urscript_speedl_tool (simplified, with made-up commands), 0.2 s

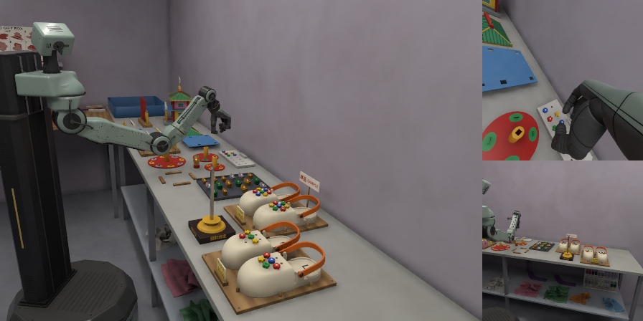R -98 523 1948, 0 100 0, 59 0 81, 13, tips 22 34 129, 23 79 131, 8 52 90, -13 49 80. Base. Camera 667, 1 33 95, 100 -4 0

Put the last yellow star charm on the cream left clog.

speedl(in_tool([-0.017, 0.047, 0.046, 0.00, 0.00, 0.26]), a=5)
rq_move(227)
set_thumb([0.000, 0.000, 0.000])
set_index([0.000, 0.000, 0.000])
set_middle([0.000, 0.000, 0.000])
set_ring([0.000, 0.000, 0.000])
set_base([0.000, 0.000, 0.00])
